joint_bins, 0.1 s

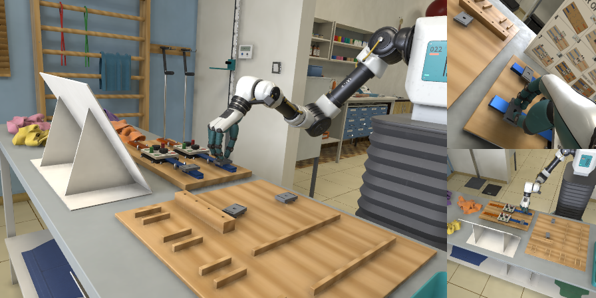R joints 16 32 102 30 -77 6, 516 -389 63, 0 0 -100, 100 0 0, 11, tips 15 34 123, 23 60 125, 6 60 124, -10 40 66, -21 39 59. Torso joints 332. Base. Camera 1134 333 315, -63 -74 -24, -77 63 7

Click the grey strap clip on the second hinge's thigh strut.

127 127 127 127 129 127 39 128 125 129 129 130 128 128 130 129 128 128 128 128 128 128 128 128 128 128
